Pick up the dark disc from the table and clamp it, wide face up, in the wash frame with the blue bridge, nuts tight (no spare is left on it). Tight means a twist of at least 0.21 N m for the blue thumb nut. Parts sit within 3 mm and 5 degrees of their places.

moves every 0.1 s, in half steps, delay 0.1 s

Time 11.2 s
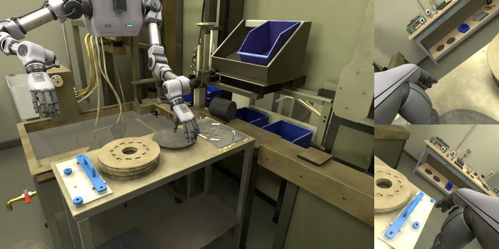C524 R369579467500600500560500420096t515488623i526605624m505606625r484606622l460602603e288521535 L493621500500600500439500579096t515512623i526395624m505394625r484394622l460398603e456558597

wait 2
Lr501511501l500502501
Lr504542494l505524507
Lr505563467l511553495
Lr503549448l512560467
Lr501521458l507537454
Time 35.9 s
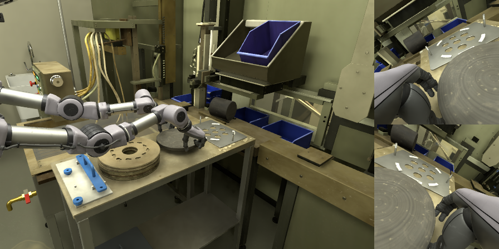C524 R506631495496599511588498548050t512515624i523580625m505579625r489540566l473537559e422592431 L472632539510599493431502428049t512484624i524419625m505421625r489460566l473462559e379585486

R485440528 L523436475t516500500
R485442528i500497500 L523440475i500504500
R484458530 L521454474i500505500
Ri500496500 L521472474
R483490527
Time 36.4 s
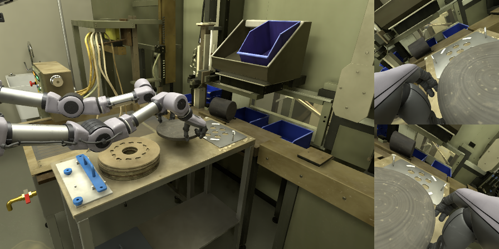C524 R506620495496599511588498548050t512514624i523579625m505579625r489540566l473537559e423588432 L472620540510599493430502428049t512485624i524420625m505421625r489460566l473462559e380582486

Rt516501500 Li500505500
hold
Li499505499
B504500500
Li499506499 B513498500
Rt516502500 B526496500
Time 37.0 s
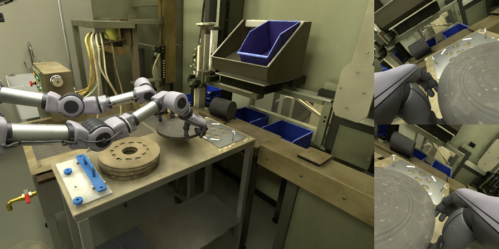C524 R506620495496599511588499548050t512514624i523579626m505579625r489540566l473537559e424588433 L472621540509599493430501428050t512486624i523421625m505421625r489460566l473462559e382582487

Lt516498501 B539494501
B550492501
Rt516503500 Li500505500 B557491501
Lt516497500 B562490500
B564490500
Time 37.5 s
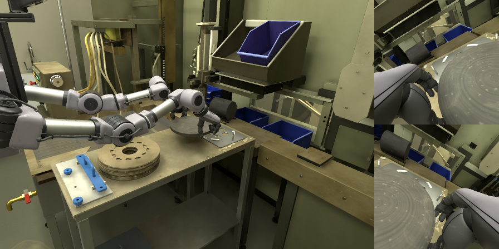C524 R528620507496599511587498548050t512514624i523579626m505579625r489540566l473537559e448588445 L494621552509599493430501428050t512486625i523421625m505421625r489460566l473462559e405582500

Lt516497499 B563490501
Rt516503500 B558491501
B551492501
B543493500
Ri500495499 B532495500
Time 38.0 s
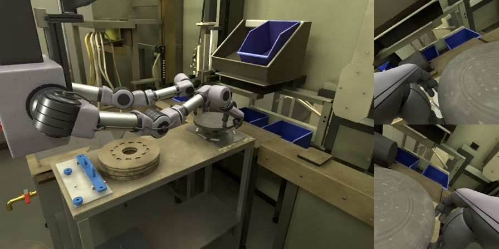C524 R556620523496599511587498549049t512515624i523580626m505579625r489540566l473537559e474588460 L522620567509599493431501428049t512485624i523421626m505421625r489460566l473462559e432582514

B520497500
Li499506499
hold
Li499507499
hold
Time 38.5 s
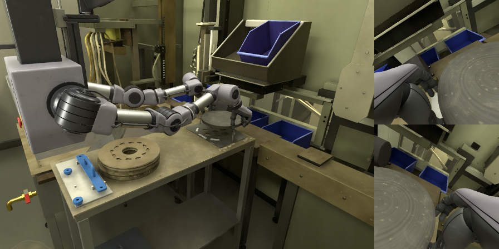C524 R562620526496599511587499549049t512515624i523579625m505579625r489540566l473537559e479588462 L527621570509599493431501428049t512485624i523421625m505421625r489460566l473462559e436582517

Lt516496499
Ri499494500
Rt516503500
Lt516496500
hold
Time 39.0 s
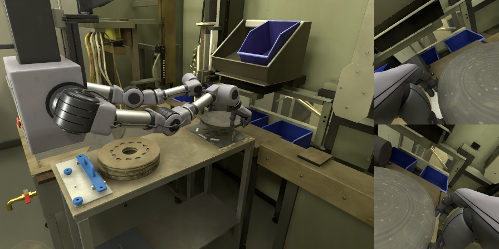C524 R562620526496599511587499549049t512515624i523579626m505579625r489540566l473537559e479588462 L528621570509599493431501428049t512485624i523421625m505421625r489460566l473462559e436582517

hold
hold
R471496533t516504499 L510492478
R460498539i500494499 L499496484
R452508542 L491506487t516495500
